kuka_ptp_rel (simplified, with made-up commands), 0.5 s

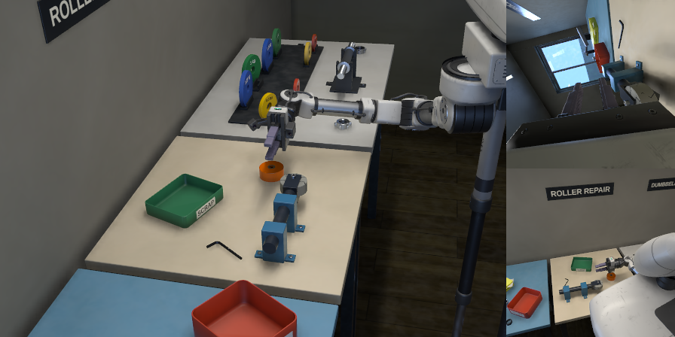R joints 89 62 -83 98 -38 71 13, 698 -100 158, 25 96 -11, -2 -11 -99, 31. Torso joints 672. Base. Camera 674 1361 984, 4 -86 -52, -100 -2 -5

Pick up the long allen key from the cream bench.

PTP_REL {A1 -13.40, A2 7.50, A3 1.03, A4 -7.63, A5 -0.32, A6 10.99, A7 -2.84}
GRIP(32.0)
